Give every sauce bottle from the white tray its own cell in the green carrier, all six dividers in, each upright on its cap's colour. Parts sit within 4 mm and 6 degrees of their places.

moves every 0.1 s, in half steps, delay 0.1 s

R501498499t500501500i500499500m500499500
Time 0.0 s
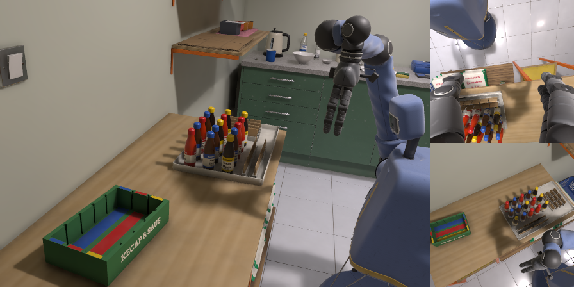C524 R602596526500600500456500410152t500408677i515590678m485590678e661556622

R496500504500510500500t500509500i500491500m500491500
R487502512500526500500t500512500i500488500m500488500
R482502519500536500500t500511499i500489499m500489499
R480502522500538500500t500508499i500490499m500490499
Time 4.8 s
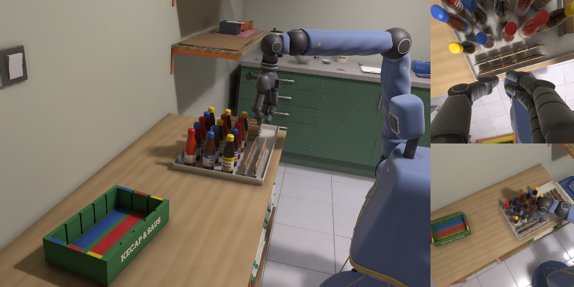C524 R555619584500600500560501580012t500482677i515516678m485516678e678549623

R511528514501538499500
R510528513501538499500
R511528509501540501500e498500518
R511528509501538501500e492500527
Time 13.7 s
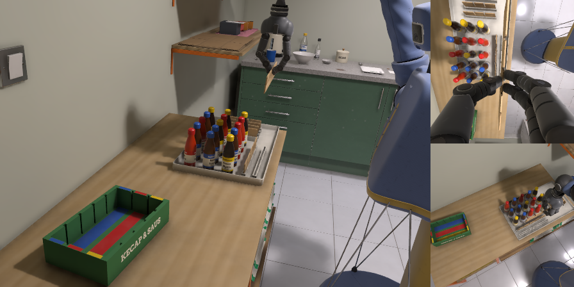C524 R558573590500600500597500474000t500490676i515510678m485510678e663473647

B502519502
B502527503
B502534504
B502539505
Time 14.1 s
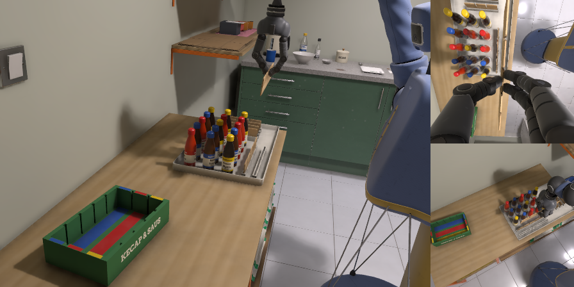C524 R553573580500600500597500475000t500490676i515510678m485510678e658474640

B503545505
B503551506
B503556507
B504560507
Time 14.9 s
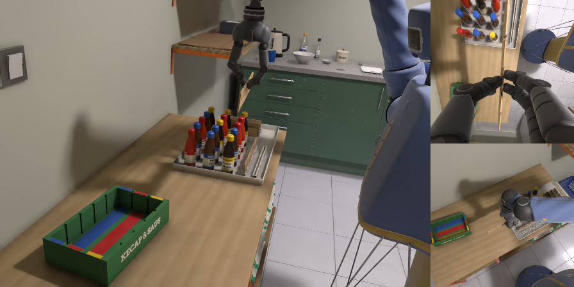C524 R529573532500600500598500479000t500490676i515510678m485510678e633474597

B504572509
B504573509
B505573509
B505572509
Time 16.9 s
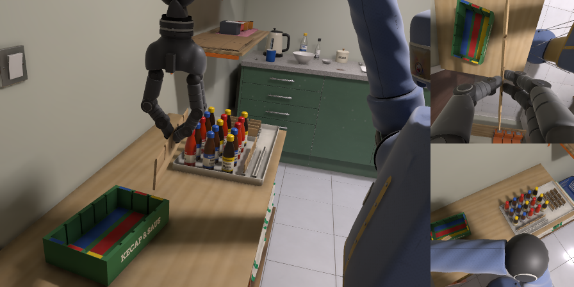C524 R486573426500600500599500487000t500490676i515510678m485510678e582473497

hold
hold
hold
hold
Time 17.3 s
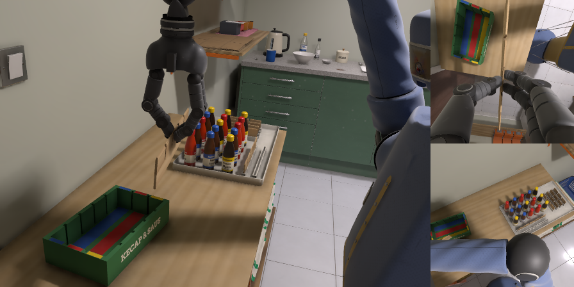C524 R486573426500600500599500487000t500490676i515510678m485510678e582473497

hold
Re493496501
hold
Re490492504
Re487490504
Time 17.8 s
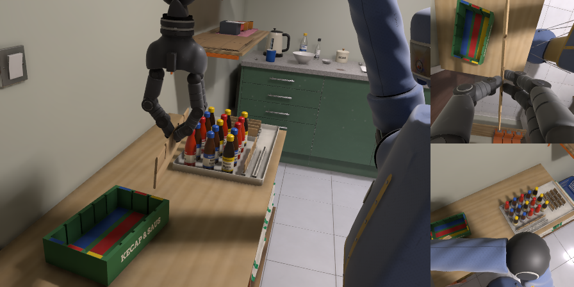C524 R486573426500600500599500487000t500490676i515510678m485510678e581473497

Re486488505
Re486490505
R501500499e486488505
Re484484507
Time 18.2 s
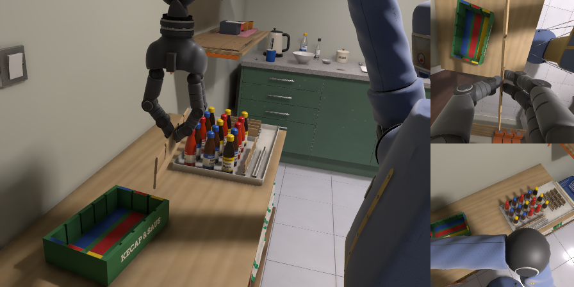C524 R486573426500600500599500487000t500490676i515510678m485510678e580470499

Re483482505
R502498496e481482507
Re481482507
Re480480508
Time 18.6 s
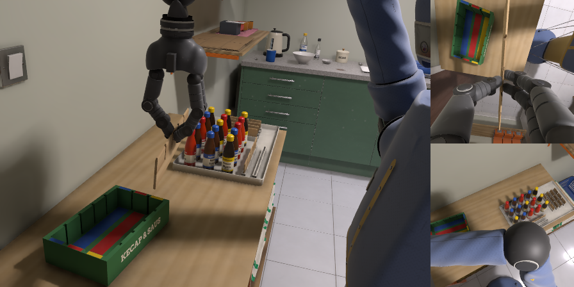C524 R486573426500600500599500487000t500490676i515510678m485510678e577466500

Re479478506
Re479476506
Re479476506
Re476476506
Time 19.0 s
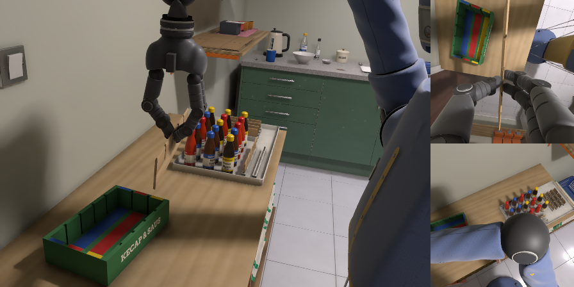C524 R486573426500600500599500487000t500490676i515510678m485510678e573461501

Re476476506
R501498499e476474506
Re474474505
Re473474504
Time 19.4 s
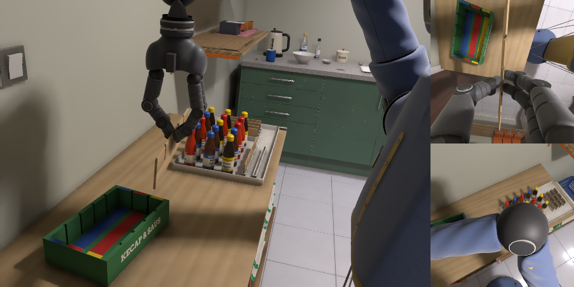C524 R486573426500600500599500487000t500490676i515510678m485510678e569455503

Re473474504
Re473474504
Re474474502
Re473476501
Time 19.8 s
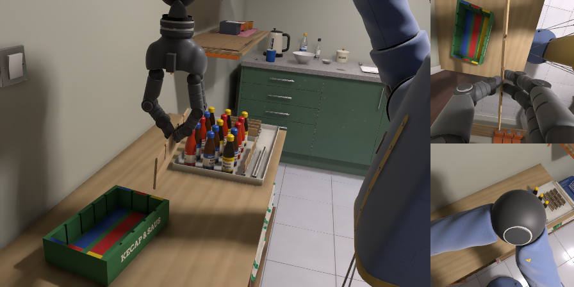C524 R486573426500600500599500487000t500490676i515510678m485510678e564449504

Re473476501
Re473476501
Re475476499
Re475478499
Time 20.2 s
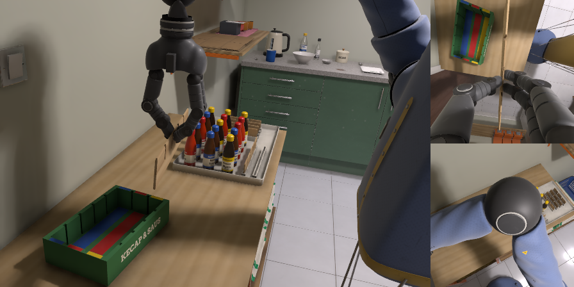C524 R486573426500600500599500487000t500490676i515510678m485510678e559443504

Re475478499
Re475478499
Re475478499
Re473480498
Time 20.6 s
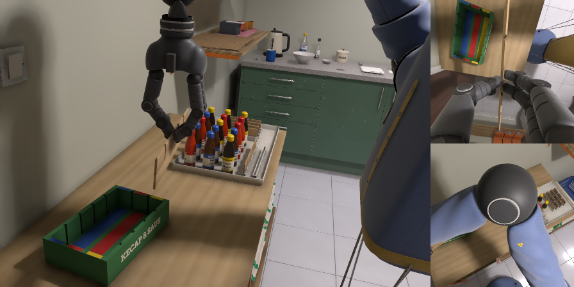C524 R486573426500600500599500487000t500490676i515510678m485510678e555437504

Re473480498
Re475480496
Re475480496
Re475480496
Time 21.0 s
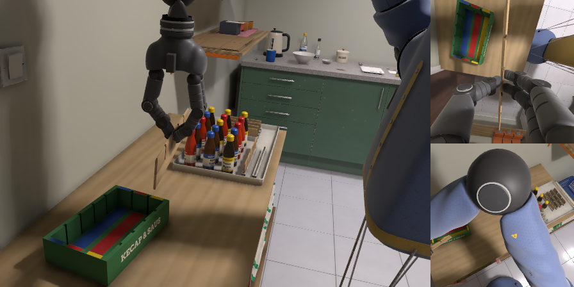C524 R486573426500600500599500487000t500490676i515510678m485510678e550432504

Re475480496
Re473482495
Re473482495
Rt500525486i500478489m500477488e476480495
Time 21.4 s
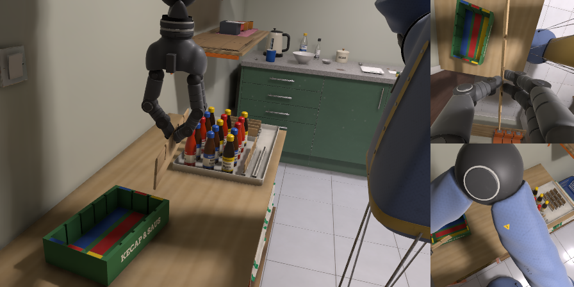C524 R486573426500600500599500487000t500490676i515510678m485510678e545427503

Re476482495
Re476484495
Re476484495
Re475484494
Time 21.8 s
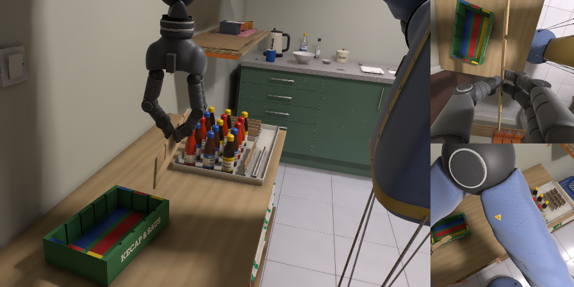C524 R486573426500600500599500487000t500490676i515510678m485510678e540423502

Re478484494
R501496499e479486495
Re480490497
Re483492497
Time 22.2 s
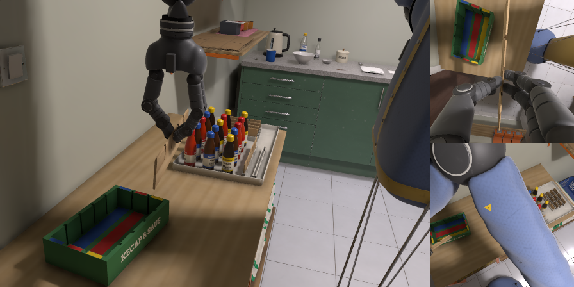C524 R486573426500600500599500487000t500490676i515510678m485510678e536419500

Re486494497
Re486494497
R503496497e487494495
Re487496495
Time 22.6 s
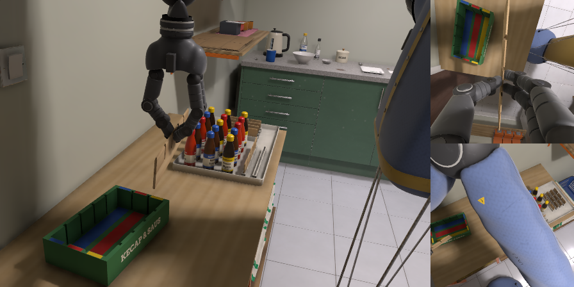C524 R486573426500600500599500487000t500490676i515510678m485510678e533416499

Re489498497
hold
R501496499e492498500
Re492498500
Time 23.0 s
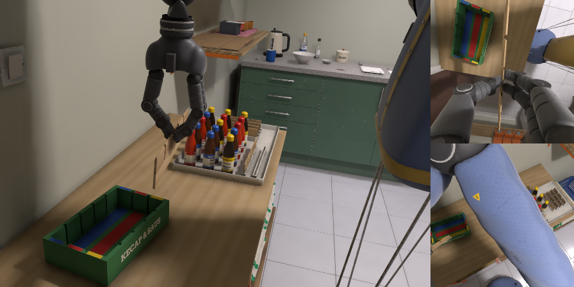C524 R486573426500600500599500487000t500490676i515510678m485510678e531415499

hold
hold
hold
hold
hold
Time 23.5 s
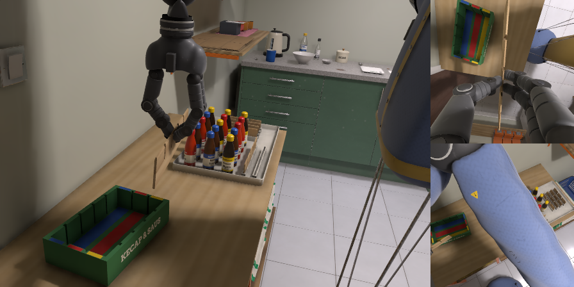C524 R486573426500600500599500487000t500490676i515510678m485510678e531414499

R488512508500502500500e477528519
R471528522500504500500e461552537
R454544536501508499500e457562536
R445556544501510499500e460564530
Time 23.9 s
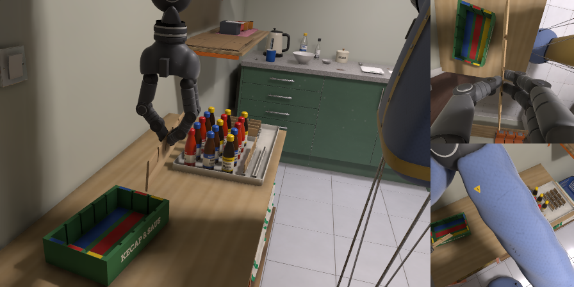C524 R481577429501600500599499485000t500490676i515510678m485510678e527419503

R441560545500510500500e455580545
R441560545500510500500e458582546
R439560546500510500500e465574533
R439558546500510500500e465584539
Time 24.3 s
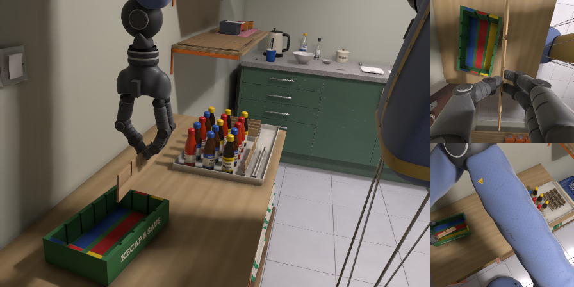C524 R468591440502600499597498477000t500490676i515510678m485510678e518435511

R441558545500510500500e466586537
R439562546500510500500e471578525
R438562545500510500500e472588529
R439560546500510500500e474590525
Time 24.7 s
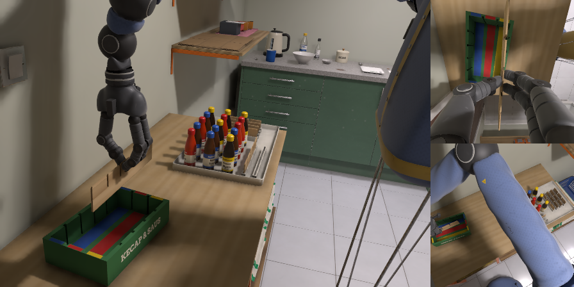C524 R455605450504600499595496470000t500490676i515510678m485510678e512451518

R439560546500510500500e478592526
R441562542500510500500e480594519
R452572534501508501500e481594509
R464576526501506501500e483600505
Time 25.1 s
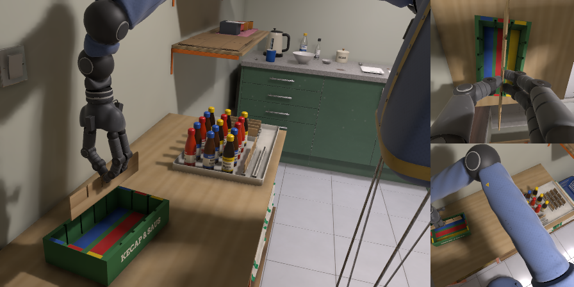C524 R441619461505600498593494463000t500490676i515510678m485510678e507470524

R481568512e487588504
R496552504e492560497
R502526496e496528496
hold
